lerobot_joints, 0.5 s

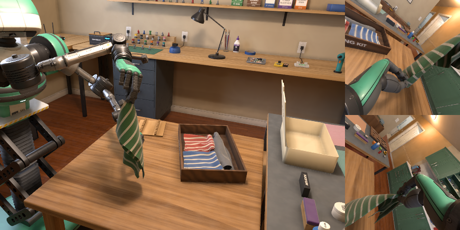R joints 107 -5 -80 51 30 -107 61, 658 -37 1101, 10 -46 -88, 86 -41 31, 0, tips 15 39 124, 24 52 126, 6 53 125, -10 43 55, -22 42 51. L joints 43 39 -53 95 36 -17 99, 607 28 851, 22 -93 -30, -95 -27 13, 0, tips 16 -37 125, 25 -49 125, 9 -50 127, -10 -41 57, -21 -40 52. Torso joints 215. Base. Camera 1109 -728 1425, -36 84 -42, 91 41 4
{"right_j1.pos": 107.4, "right_j2.pos": -5.0, "right_j3.pos": -80.2, "right_j4.pos": 50.7, "right_j5.pos": 29.7, "right_j6.pos": -107.1, "right_j7.pos": 61.3, "right_grip.pos": 0, "right_thumb_x.pos": 14.6, "right_thumb_y.pos": 39.4, "right_thumb_z.pos": 124.5, "right_index_x.pos": 24.1, "right_index_y.pos": 52.3, "right_index_z.pos": 126.2, "right_middle_x.pos": 6.3, "right_middle_y.pos": 52.8, "right_middle_z.pos": 124.6, "right_ring_x.pos": -9.8, "right_ring_y.pos": 43.3, "right_ring_z.pos": 55.5, "right_little_x.pos": -22.1, "right_little_y.pos": 41.6, "right_little_z.pos": 50.8, "left_j1.pos": 42.5, "left_j2.pos": 39.1, "left_j3.pos": -52.6, "left_j4.pos": 94.7, "left_j5.pos": 36.4, "left_j6.pos": -17.2, "left_j7.pos": 99.1, "left_grip.pos": 0, "left_thumb_x.pos": 16.3, "left_thumb_y.pos": -37.0, "left_thumb_z.pos": 125.4, "left_index_x.pos": 24.6, "left_index_y.pos": -49.3, "left_index_z.pos": 125.4, "left_middle_x.pos": 8.6, "left_middle_y.pos": -49.8, "left_middle_z.pos": 126.8, "left_ring_x.pos": -9.6, "left_ring_y.pos": -40.9, "left_ring_z.pos": 57.5, "left_little_x.pos": -21.3, "left_little_y.pos": -40.2, "left_little_z.pos": 52.0, "t1.pos": 214.8, "forward.pos": 0.0, "left.pos": 0.0, "turn_left.pos": 0.0}

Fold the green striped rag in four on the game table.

{"right_j1.pos": 108.2, "right_j2.pos": -1.4, "right_j3.pos": -82.6, "right_j4.pos": 55.6, "right_j5.pos": 32.8, "right_j6.pos": -107.7, "right_j7.pos": 63.2, "right_grip.pos": 0, "right_thumb_x.pos": 16.7, "right_thumb_y.pos": 56.0, "right_thumb_z.pos": 118.5, "right_index_x.pos": 21.1, "right_index_y.pos": 41.6, "right_index_z.pos": 122.1, "right_middle_x.pos": 5.3, "right_middle_y.pos": 47.9, "right_middle_z.pos": 122.4, "right_ring_x.pos": -9.9, "right_ring_y.pos": 43.6, "right_ring_z.pos": 55.3, "right_little_x.pos": -21.6, "right_little_y.pos": 41.2, "right_little_z.pos": 51.5, "left_j1.pos": 54.7, "left_j2.pos": 44.3, "left_j3.pos": -65.5, "left_j4.pos": 93.8, "left_j5.pos": 46.6, "left_j6.pos": -14.4, "left_j7.pos": 95.0, "left_grip.pos": 0, "left_thumb_x.pos": 16.5, "left_thumb_y.pos": -57.7, "left_thumb_z.pos": 117.5, "left_index_x.pos": 21.1, "left_index_y.pos": -40.3, "left_index_z.pos": 121.6, "left_middle_x.pos": 5.6, "left_middle_y.pos": -39.7, "left_middle_z.pos": 121.1, "left_ring_x.pos": -10.5, "left_ring_y.pos": -43.4, "left_ring_z.pos": 55.4, "left_little_x.pos": -21.3, "left_little_y.pos": -41.2, "left_little_z.pos": 51.0, "t1.pos": 214.3, "forward.pos": -0.2, "left.pos": 0.1, "turn_left.pos": 0.0}
